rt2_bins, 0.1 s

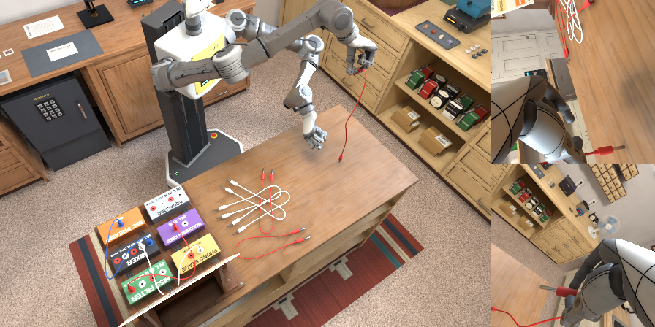R 737 49 499, 28 -18 -94, 54 84 0, 2, tips 17 37 122, 19 62 124, 7 49 69, -11 46 61. L 709 26 102, 82 17 -55, -18 98 4, 12, tips 16 -31 122, 18 -71 123, 7 -47 80, -11 -43 71. Base. Camera 937 -914 1288, -31 46 -83, 82 58 2

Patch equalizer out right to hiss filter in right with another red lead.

0 128 128 128 128 128 128 254 128 128 128 128 128 128 128 128 128 128 128 128 140 131 120 132 128 123 225 128 128 128 128 128 128 128 128 128 128 128 128 128 128 128
